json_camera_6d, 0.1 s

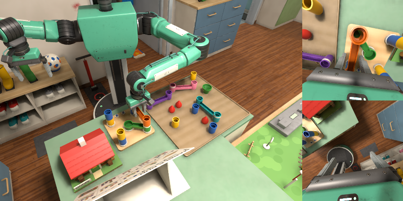R -508 -108 803, 1 70 71, -97 17 -15, 110. L -60 61 940, 2 70 71, -84 40 -37, 42. Base. Camera 1561, -1 -70 -71
{"right": {"position": [-0.508, -0.108, 0.803], "rotation": [0.229, 0.694, -0.683, -0.973, 0.172, -0.152], "gripper": 0.110}, "left": {"position": [-0.060, 0.061, 0.940], "rotation": [0.544, 0.592, -0.594, -0.839, 0.398, -0.372], "gripper": 0.042}, "base": [0.000, 0.000, 0.000]}

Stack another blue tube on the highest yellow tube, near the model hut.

{"right": {"position": [-0.508, -0.109, 0.803], "rotation": [0.229, 0.693, -0.684, -0.973, 0.171, -0.153], "gripper": 0.110}, "left": {"position": [-0.052, 0.039, 0.915], "rotation": [0.545, 0.592, -0.594, -0.839, 0.398, -0.372], "gripper": 0.042}, "base": [0.000, 0.000, 0.000]}
